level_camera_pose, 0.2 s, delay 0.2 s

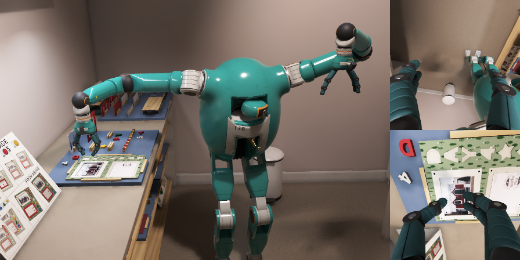R -490 648 1479, 0 100 0, 100 0 -3, 29, tips 0 -24 145, 12 23 146, -12 23 147. L 587 410 1490, 0 100 0, -99 0 -13, 126, tips 0 75 145, 12 -74 147, -12 -74 147. Base. Camera 745, -1 35 93, 100 3 0
R378662620500600500600500497029t500500500i500500500m500500500 L647602622500600500401500487126t500500500i500500500m500500500 B500500500

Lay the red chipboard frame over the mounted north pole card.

R373656640500600500600500497021t500506499i500495499m500495499 L647602623
